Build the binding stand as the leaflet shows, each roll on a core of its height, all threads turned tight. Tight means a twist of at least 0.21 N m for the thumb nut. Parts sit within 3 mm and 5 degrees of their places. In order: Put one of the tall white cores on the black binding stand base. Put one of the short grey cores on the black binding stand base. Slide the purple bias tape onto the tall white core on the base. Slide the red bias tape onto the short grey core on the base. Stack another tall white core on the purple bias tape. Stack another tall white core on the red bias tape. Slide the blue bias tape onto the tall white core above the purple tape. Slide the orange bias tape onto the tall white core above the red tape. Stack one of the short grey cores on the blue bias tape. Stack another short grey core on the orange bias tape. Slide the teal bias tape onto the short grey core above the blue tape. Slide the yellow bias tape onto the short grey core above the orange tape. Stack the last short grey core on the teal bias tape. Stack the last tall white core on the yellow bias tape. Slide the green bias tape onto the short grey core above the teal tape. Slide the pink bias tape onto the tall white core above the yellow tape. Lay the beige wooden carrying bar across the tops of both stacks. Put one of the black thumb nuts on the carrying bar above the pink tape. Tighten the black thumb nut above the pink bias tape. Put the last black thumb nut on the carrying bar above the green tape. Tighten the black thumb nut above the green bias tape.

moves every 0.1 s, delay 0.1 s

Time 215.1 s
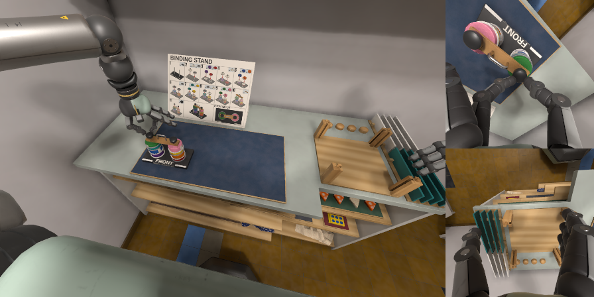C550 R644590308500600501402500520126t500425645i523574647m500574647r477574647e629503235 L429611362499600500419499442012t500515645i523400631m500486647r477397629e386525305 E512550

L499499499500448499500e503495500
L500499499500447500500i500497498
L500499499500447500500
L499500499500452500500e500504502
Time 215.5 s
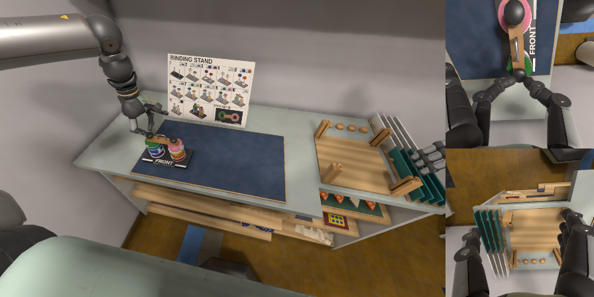C550 R644590308500600501402500520126t500425645i523574647m500574647r477574647e629503235 L429611362500600499476499403012t500515645i523399631m500486647r477397629e386524305 E512550

L499505499500478500500
L500509499501507500500
L500507499501530500500
L500504498500545500500e503496501
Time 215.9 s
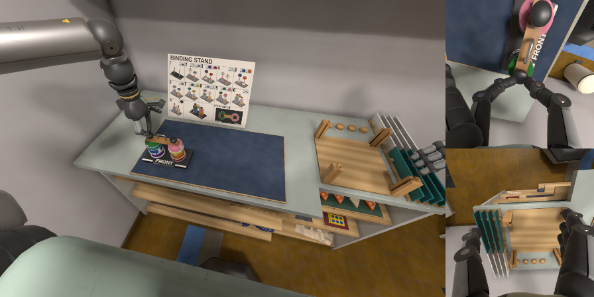C550 R644590308500600501402500520126t500425645i523574647m500574647r477574647e629503235 L429613363500600501494501400011t500515645i523398629m500487646r477397629e386526305 E512550

L500504498499550500500e505494502
L500504498499552500500m500498502e504496502
L499503497499552500500e504495501
L499503497499553500500
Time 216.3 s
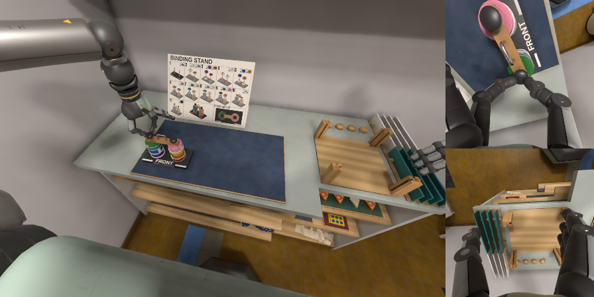C550 R644590309500600501402500520126t500425645i523574647m500574647r477574647e629503236 L429613363500600501428500431010t500516645i523398629m500487645r477397629e386524305 E512550

L499504497500552501500m500497502
L499504497500552501500
L498504498499552500500m500496502
L498504498499552500500m500496503
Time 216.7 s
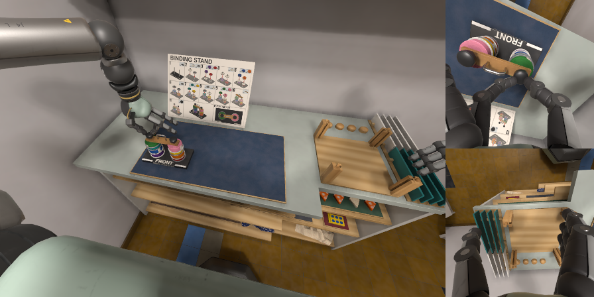C550 R644590309500600501402500520126t500425645i523574647m500574647r477574647e628503236 L429613363500600501400500502010t500516645i523398629m500488646r477397629e387522304 E512550

L498504498500551501500m500495503
L498504498500551501500e505495502
L498504498500552501500
L498504498500553500500m500494503e502501502
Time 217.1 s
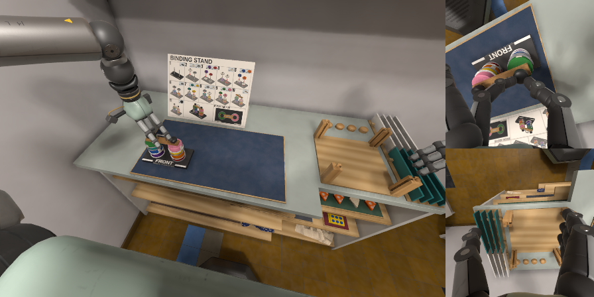C550 R644590309500600501402500520126t500425645i523574647m500574647r477574647e628503236 L429613363500600500430500572010t500516645i523398629m500488646r477397629e388520304 E512550

L498504498500552500500e501502502
L497504499500551501500m500493503
L497504499500552501500e501503503
L498505498500552500500
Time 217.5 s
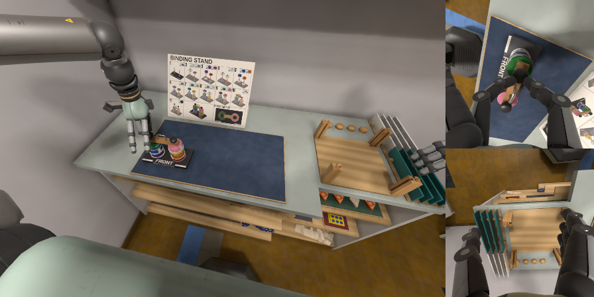C550 R644590309500600501402500520126t500425645i523574647m500574647r477574647e628503236 L429613363500600500511500599012t500516645i523398629m500486646r477397629e388519304 E512550

L497505498500552500500
L498505499500551500500
L498505499500552500500m500493503
L498505500501549500500e498507502
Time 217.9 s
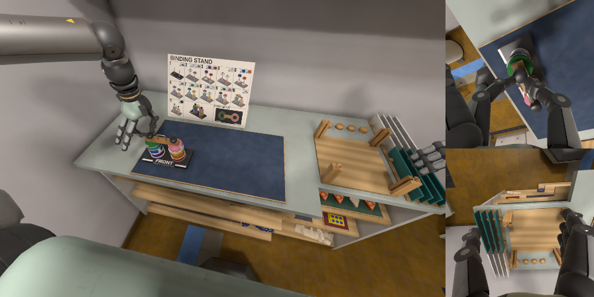C550 R644590309500600501402500520126t500425645i523574647m500574647r477574647e628503236 L429613363500600499577501563012t500516645i523398629m500486646r477397629e389518305 E512550

L498505500501530500500e496510502
L498505499500511500500e498507502
hold
hold
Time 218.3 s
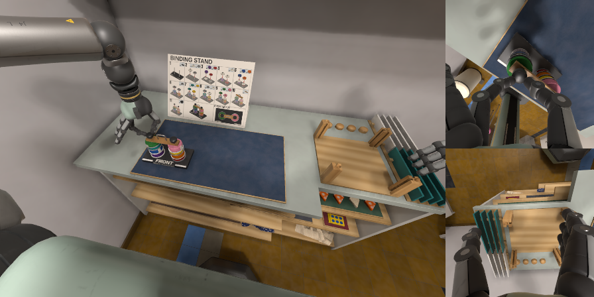C550 R644590309500600501402500520126t500425645i523574647m500574647r477574647e629503236 L429613363499600500591501541012t500516645i523398629m500486646r477397629e388520305 E512550

L498499499500495499500
L498494499500487499500
L498494499500471500500m500498502
L499496499500456500500m500504499
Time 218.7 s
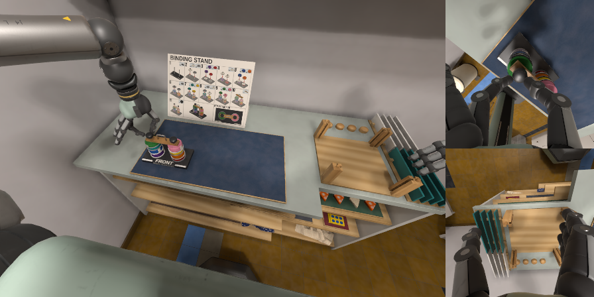C550 R644590309500600500402500520126t500425645i523574647m500574647r477574647e629503235 L429611362500600500584500554017t500516645i523398629m500481649r477397629e388520304 E512550

L499498499500450500500m500505498e500504502
L500499499500449500500
L500499499500449500500
L500500499500448500500m500501499
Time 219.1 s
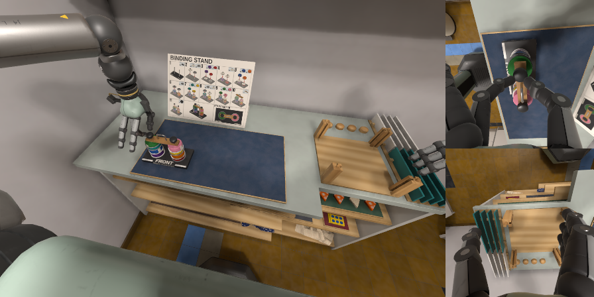C550 R644590308500600501402500520126t500425645i523574647m500574647r477574647e629503235 L429611362500600500524500597013t500516645i523398629m500485647r477397629e387522304 E512550

L499500500500448500500e501503503
L499499499500448500500
L500499499500449500500e504495501
L500500499500449500500
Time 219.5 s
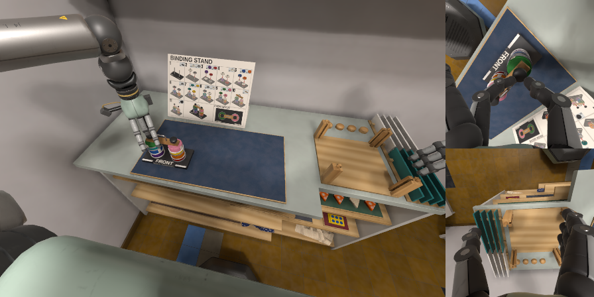C550 R644590308500600501402500520126t500425645i523574647m500574647r477574647e629503235 L429611362500600500448500585012t500516645i523398629m500486647r477397629e386525304 E512550

L500499499500449500500
L500499499500448500500e501501502
L499500499500448500500e504494501
L499499499500449500500
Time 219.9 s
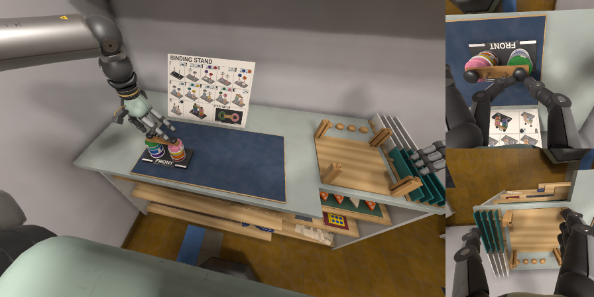C550 R645590308500600501402500520126t500425645i523574647m500574647r477574647e629503235 L429611362500600500401500514012t500516645i523398629m500486647r477397629e386523304 E512550

L500499499500449500500
L500499499500448500500e501503502
L499500499500448500500e503496501
L500499499500449500500e503495501
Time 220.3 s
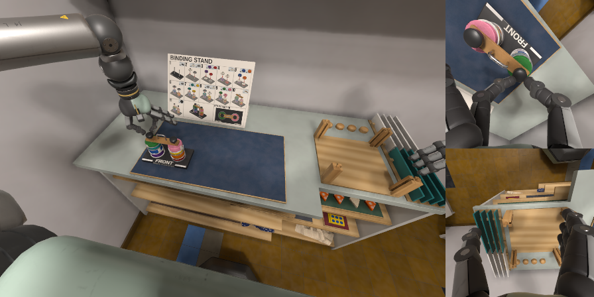C550 R644590308500600501402500520126t500425645i523574647m500574647r477574647e629503235 L429611362500600500415500447012t500516645i523398629m500486647r477397629e386524305 E512550

L500499498500449500500
L499500499500449500500
L499500499500448500500e502499501
L500500499500453499500e503494500
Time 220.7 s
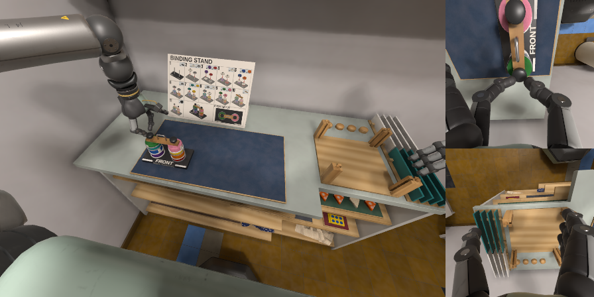C550 R644590308500600501402500520126t500425645i523574647m500574647r477574647e629503235 L429611362500600499486499401012t500516645i523398629m500486647r477397629e386524305 E512550

L500504499500478500500
L499509499501507500500
L499507499501530500500
L499503498500545500500e504495501
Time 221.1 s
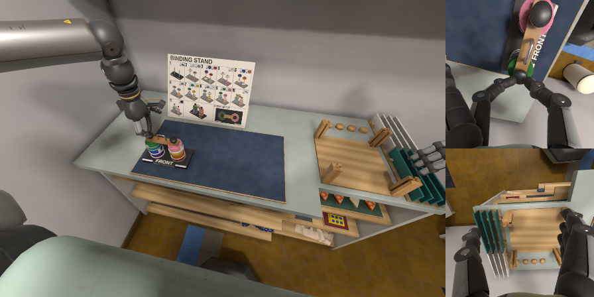C550 R644590308500600501402500520126t500425645i523574647m500574647r477574647e629503235 L429613363500600501494501400011t500516645i523398629m500487646r477397629e386524305 E512550

L500503498499551500500
L500503498499552500500
L499503498500552500500m500499502
L499503498500552500500m500498502
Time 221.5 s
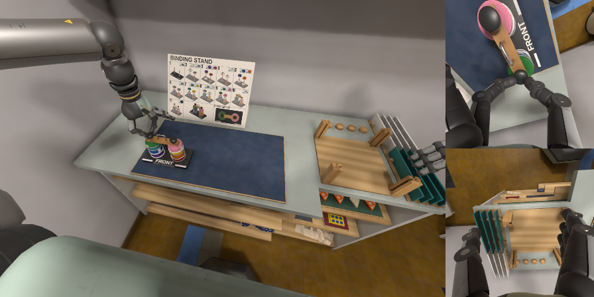C550 R644590309500600501402500520126t500425645i523574647m500574647r477574647e629503236 L429613363500600500428500431011t500516645i523398629m500487645r477397629e387522305 E512550

L499503498499552500500
L499503498499552501500m500497502e506494502
L498503498500552501500
L498503498500552500500m500496503
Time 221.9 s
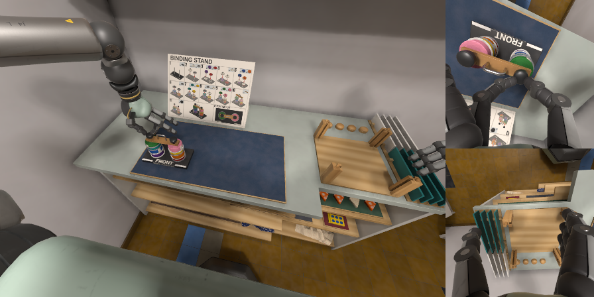C550 R644590309500600501402500520126t500425645i523574647m500574647r477574647e629503236 L429613363500600500400500503011t500516645i523398629m500488646r477397629e388520304 E512550

L498503498500552500500e501502502
L498503498500551501500m500496503
L498504498500551501500
L498504498500552501500m500495502e501503503
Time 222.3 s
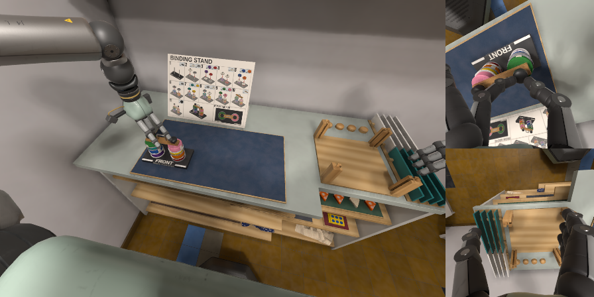C550 R644590309500600501402500520126t500425645i523574647m500574647r477574647e629503236 L429613363500600500430500572011t500516645i523398629m500487647r477397629e388519304 E512550

L498504498500552501500
L497504498500552500500
L497504499500551500500e501503502
L497504499500552501500e501504503
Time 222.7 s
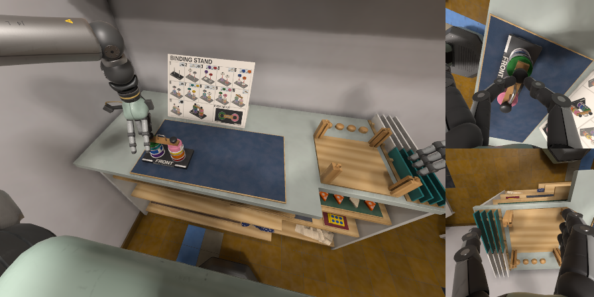C550 R644590309500600501402500520126t500425645i523574647m500574647r477574647e628503236 L429613363500600500501500600012t500516645i523398629m500486646r477397629e388519304 E512550

L497504499500552501500e503499502
L498504499500552500500e502499501
L498504499500552500500m500496502
L498504499500548500500e498506502
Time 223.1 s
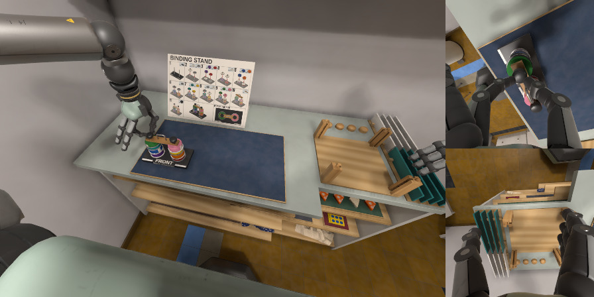C550 R644590309500600501402500520126t500425645i523574647m500574647r477574647e628503236 L429613363500600500578501563012t500516645i523398629m500486647r477397629e389518305 E512550

L498504500500530500500e497508502
hold
hold
hold
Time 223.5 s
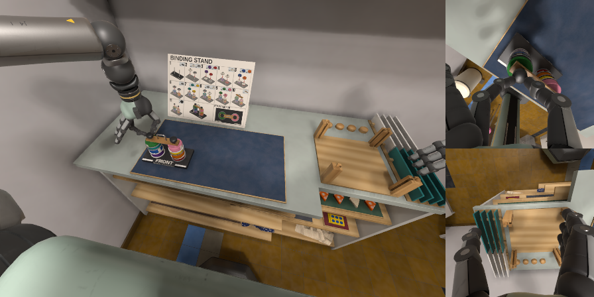C550 R644590309500600501402500520126t500425645i523574647m500574647r477574647e628503236 L429613363499600499591501541012t500516645i523398629m500486646r477397629e388520305 E512550

L498498500501495499500
L498494500501487499500
L499494499500471500500m500498501
L500496498500456500500m500502499
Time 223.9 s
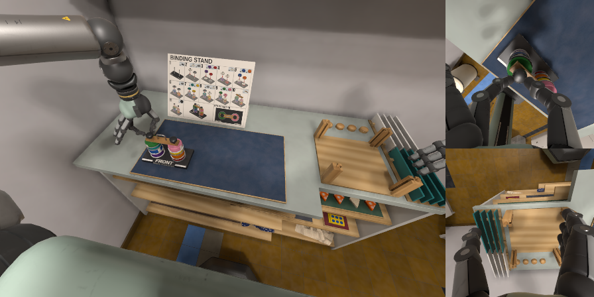C550 R645590309500600500402500520126t500425645i523574647m500574647r477574647e629503235 L429611362500600500584500554016t500516645i523398629m500482648r477397629e388520304 E512550

L500498498500450500500m500503499e499504502
L499499499500449500500m500503499
L500500499500449500500m500502499
L500500499500448500500
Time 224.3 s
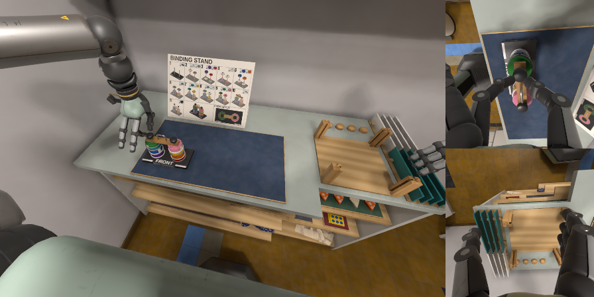C550 R644590308500600501402500520126t500425645i523574647m500574647r477574647e629503235 L429611362500600500523500597013t500516645i523398629m500485647r477397629e386523304 E512550

L499499499500449500500e501503502
L499499499500449500500
L500499499500449500500e503496501
L500500499500448500500
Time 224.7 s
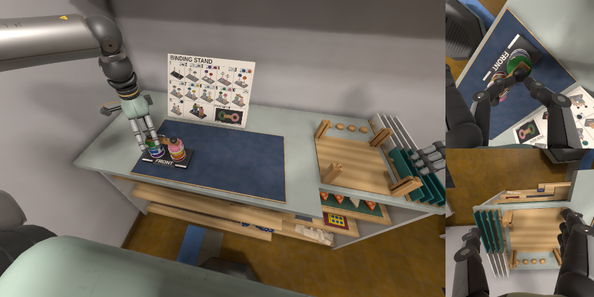C550 R644590308500600501402500520126t500425645i523574647m500574647r477574647e629503235 L429611362500600500448500586012t500516645i523398629m500486647r477397629e386525304 E512550

L500499499500448500500e502501502
L499500499500449500500
L499500499500448500500e502498501
L500500499500449499500e503495501
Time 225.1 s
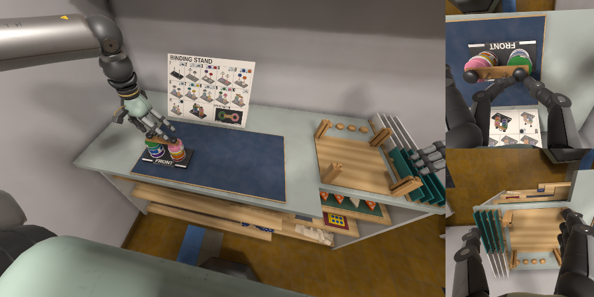C550 R644590308500600501402500520126t500425645i523574647m500574647r477574647e629503235 L429611362499600500403499524012t500516645i523398629m500486647r477397629e386525305 E512550

L500498499500449500500
L500499499500449500500
L499500499500448500500e502499501
L499500499500449500500e503494500
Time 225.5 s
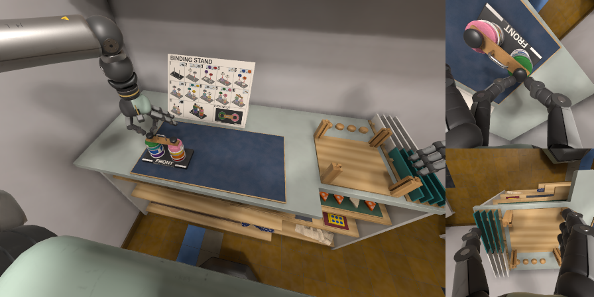C550 R644590308500600501402500520126t500425645i523574647m500574647r477574647e629503235 L429611362500600500415500448012t500516645i523398629m500486647r477397629e386525305 E512550

L500498499500449500500
L500499499500449500500
L499500499500448500500e501501501
L499501499500453500500e503495500
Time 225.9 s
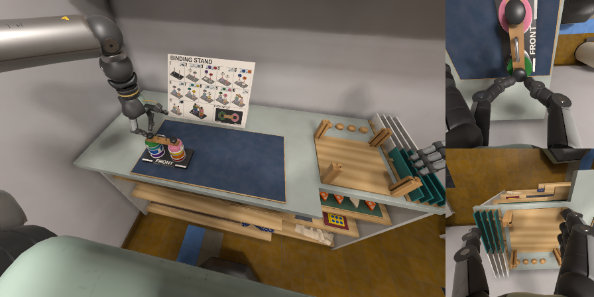C550 R644590308500600501402500520126t500425645i523574647m500574647r477574647e629503235 L429611362500600499487499401012t500516645i523398629m500486647r477397629e386525305 E512550

L500504499501479500500
L500508499501507500500
L500506499500530500500
L500503498499545500500e504496502
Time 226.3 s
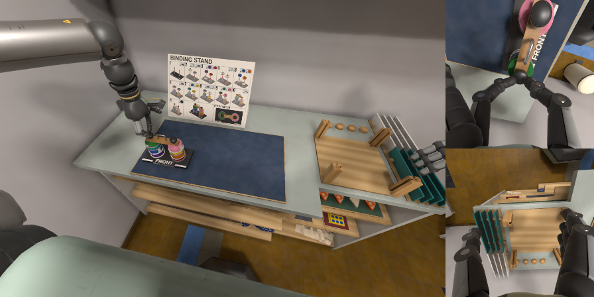C550 R644590308500600501402500520126t500425645i523574647m500574647r477574647e629503236 L429613363500600500486500401011t500516645i523398629m500487646r477397629e386524305 E512550

L499503498499551500500
L499503498500551500500m500499501
L499503498500552500500
L499503498499552500500m500498502
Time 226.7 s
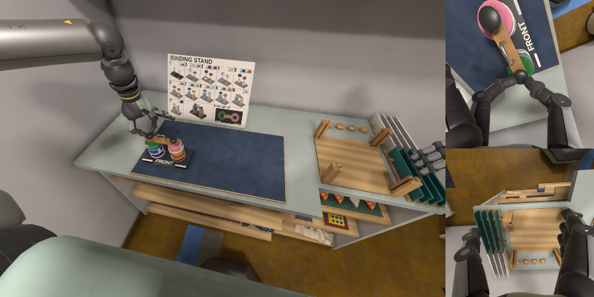C550 R644590309500600501402500520126t500425645i523574647m500574647r477574647e629503236 L429613363500600501428501431011t500516645i523398629m500487646r477397629e387523304 E512550

L499503498499553500500e506493502
L499503498500552500500
L498503498500551501500m500497502
L498503498500552501500
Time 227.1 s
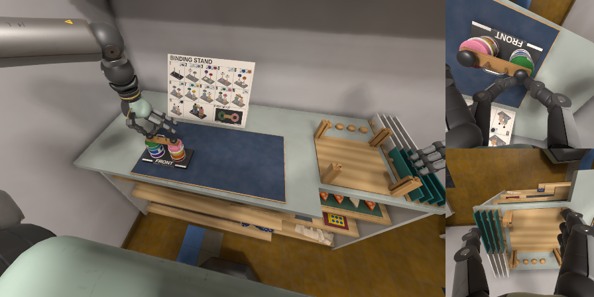C550 R644590309500600501402500520126t500425645i523574647m500574647r477574647e628503236 L429613363500600500401500512011t500516645i523398629m500487646r477397629e388520304 E512550

L498503498500552500500m500496502e502501502
L498503498500552500500
L498503498500552501500m500496503
L498503498500552501500e502503503
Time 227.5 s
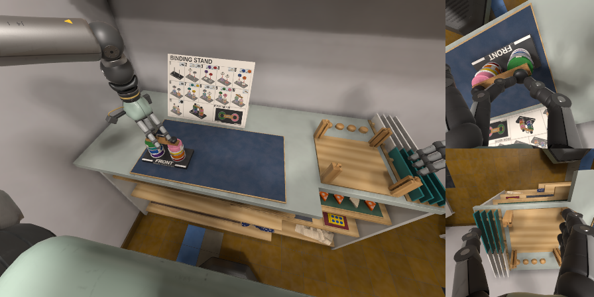C550 R644590309500600501402500520126t500425645i523574647m500574647r477574647e629503236 L429613363501600500431500572011t500516645i523398629m500487646r477397629e388519304 E512550

L498504499500552501500m500496503
L498504499500552500500
L498504499500552500500m500495502e501503503
L498504499500551500500
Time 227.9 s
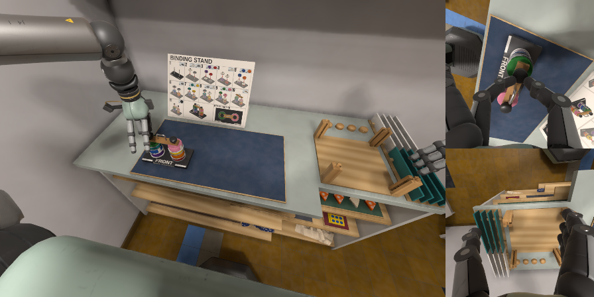C550 R644590309500600501402500520126t500425645i523574647m500574647r477574647e628503236 L429613363500600500501500600012t500516645i523398629m500487647r477397629e388519304 E512550

L497504499500552500500
L498504499501552500500
L498504499501552500500
L498504499500548500500e499507503
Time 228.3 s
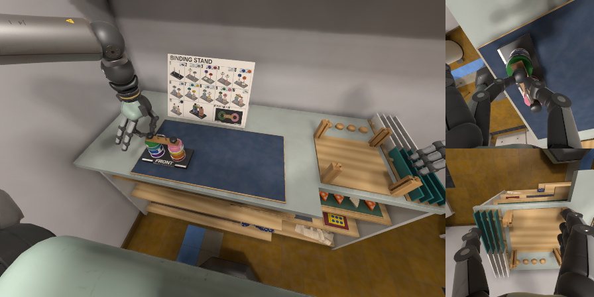C550 R644590309500600501402500520126t500425645i523574647m500574647r477574647e628503236 L429613363500600500571500571013t500516645i523398629m500485647r477397629e388519304 E512550

L498504500500530500500e497510503
L498504500500511500500
hold
hold
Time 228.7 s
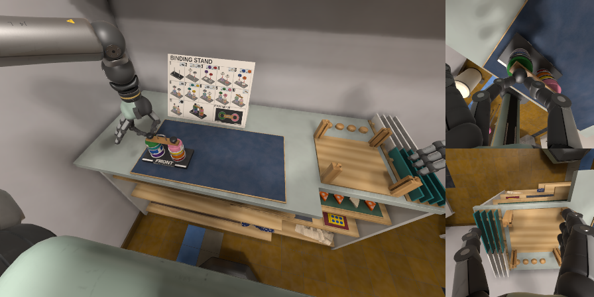C550 R644590309500600501402500520126t500425645i523574647m500574647r477574647e629503236 L429613363499600499591501541012t500516645i523398629m500486647r477397629e388520305 E512550

L498499500501495499500
L498494500501487499500
L499494499500471500500m500498501
L500496498500456500500m500502499
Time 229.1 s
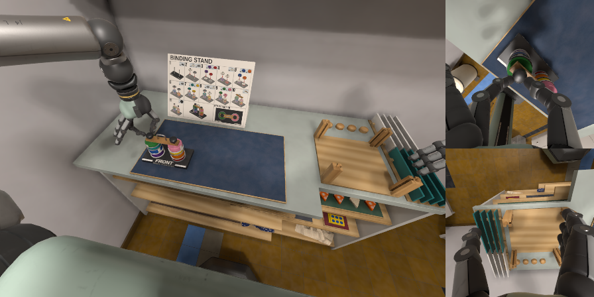C550 R644590308500600501402500520126t500425645i523574647m500574647r477574647e629503235 L429611362500600500579500561016t500516645i523398629m500483648r477397629e388521304 E512550

L500499498500450500500m500503498
L499499499500449500500e500504502
L499499500500448500500
L500499499500449500500
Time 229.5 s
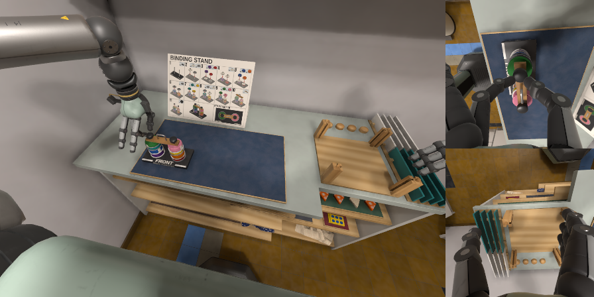C550 R644590308500600501402500520126t500425645i523574647m500574647r477574647e629503235 L429611362500600500524500597013t500516645i523398629m500485647r477397629e387523304 E512550

L500500499500448500500e501504503
L500500499500449500500
L500500499500449500500e503496501
L499499499500449500500
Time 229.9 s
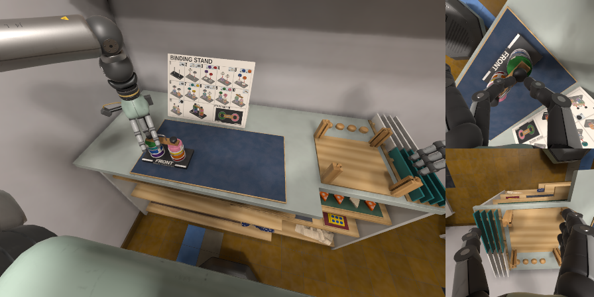C550 R644590308500600501402500520126t500425645i523574647m500574647r477574647e629503235 L429612362500600500448500585013t500516645i523398629m500486646r477397629e386525305 E512550

L500498499500448500500e501501502
L500500499500449500500
L499500499500449500500e502499501
L499500499500448499500e503496500
